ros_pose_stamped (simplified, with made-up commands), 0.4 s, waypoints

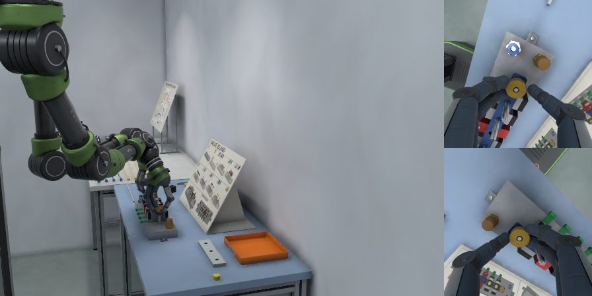R 430 186 892, 0 0 -100, -70 71 0, 21, tips 0 -19 145, 12 19 146, -12 19 146. L 431 408 893, 0 0 -100, 94 34 0, 28, tips 0 23 146, 12 -22 147, -12 -22 146. Base. Camera 168 -1431 1453, 29 94 -21, 96 -29 0
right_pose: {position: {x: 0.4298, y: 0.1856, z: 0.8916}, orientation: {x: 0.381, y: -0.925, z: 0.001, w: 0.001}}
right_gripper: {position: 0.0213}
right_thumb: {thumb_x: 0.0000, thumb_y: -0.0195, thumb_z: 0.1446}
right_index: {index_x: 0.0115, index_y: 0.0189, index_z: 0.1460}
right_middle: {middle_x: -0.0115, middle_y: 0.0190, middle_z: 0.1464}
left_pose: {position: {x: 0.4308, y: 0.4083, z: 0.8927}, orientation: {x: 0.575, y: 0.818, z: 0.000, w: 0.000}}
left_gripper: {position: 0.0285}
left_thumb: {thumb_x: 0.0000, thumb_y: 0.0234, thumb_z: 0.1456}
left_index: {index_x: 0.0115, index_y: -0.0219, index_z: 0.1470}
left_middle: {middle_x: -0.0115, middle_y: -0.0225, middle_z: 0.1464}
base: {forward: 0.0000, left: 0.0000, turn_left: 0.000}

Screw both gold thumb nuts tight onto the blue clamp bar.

right_pose: {position: {x: 0.4313, y: 0.1862, z: 0.8921}, orientation: {x: 0.630, y: -0.777, z: -0.001, w: -0.001}}
right_gripper: {position: 0.0297}
right_thumb: {thumb_x: 0.0000, thumb_y: -0.0232, thumb_z: 0.1447}
right_index: {index_x: 0.0115, index_y: 0.0230, index_z: 0.1462}
right_middle: {middle_x: -0.0115, middle_y: 0.0229, middle_z: 0.1465}
left_pose: {position: {x: 0.4310, y: 0.4078, z: 0.8926}, orientation: {x: 0.651, y: 0.759, z: -0.001, w: 0.000}}
left_gripper: {position: 0.0078}
left_thumb: {thumb_x: 0.0000, thumb_y: 0.0135, thumb_z: 0.1426}
left_index: {index_x: 0.0115, index_y: -0.0132, index_z: 0.1447}
left_middle: {middle_x: -0.0115, middle_y: -0.0149, middle_z: 0.1450}
